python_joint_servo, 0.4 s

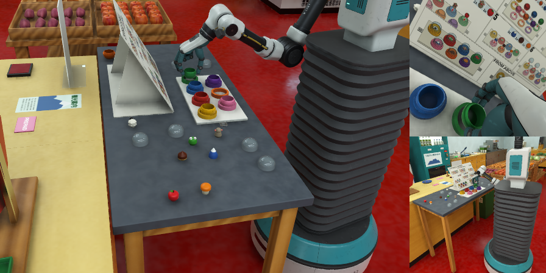R joints 21 4 102 -8 -85 16, 530 -281 871, 1 0 -100, 95 -31 1, 41, tips 15 17 125, 24 73 126, 7 74 125, -10 42 56, -22 42 51. Torso joints 341. Base. Camera 1105 940 1463, -40 -74 -55, -90 44 5
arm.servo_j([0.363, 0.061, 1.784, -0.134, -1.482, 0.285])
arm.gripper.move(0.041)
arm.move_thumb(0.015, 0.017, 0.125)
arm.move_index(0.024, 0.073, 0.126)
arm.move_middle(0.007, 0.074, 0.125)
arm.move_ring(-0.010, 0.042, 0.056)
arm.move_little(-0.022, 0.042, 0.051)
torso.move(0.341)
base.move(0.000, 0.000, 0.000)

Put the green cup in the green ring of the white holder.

arm.servo_j([0.348, 0.059, 1.760, -0.137, -1.443, 0.291])
arm.gripper.move(0.027)
arm.move_thumb(0.015, 0.028, 0.123)
arm.move_index(0.023, 0.068, 0.125)
arm.move_middle(0.007, 0.069, 0.124)
arm.move_ring(-0.011, 0.043, 0.056)
arm.move_little(-0.021, 0.041, 0.052)
